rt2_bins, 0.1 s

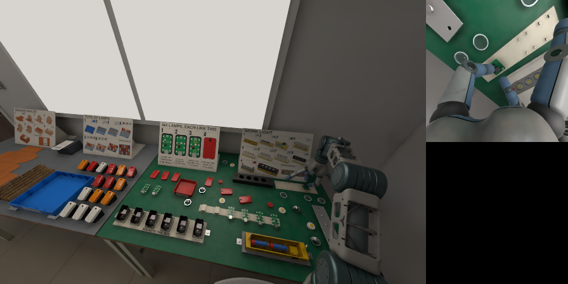R 642 -280 67, 0 0 -100, 100 9 0, 22, tips 0 -21 158, 124 0 138, 0 20 158, -124 0 138. Base. Camera 27 176 711, 81 13 -57, 15 -99 0

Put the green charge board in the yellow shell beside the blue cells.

0 129 128 126 128 128 127 219 128 128 128 128 128 128 128 128 128 128 128 128 128 128 128
